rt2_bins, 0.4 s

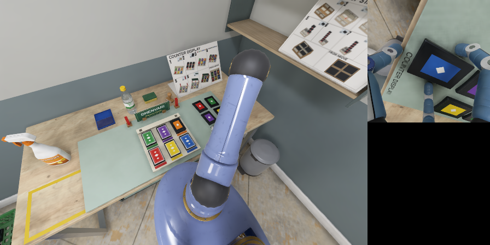R 313 -317 26, 1 0 -100, 100 2 1, 92, tips 0 -54 146, 47 27 146, -47 27 146. Base. Camera 4 117 780, 52 -28 -81, -47 -88 0

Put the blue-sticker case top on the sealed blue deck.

0 128 128 128 128 128 128 134 128 141 128 120 123 129 136 124 129 128 128 128
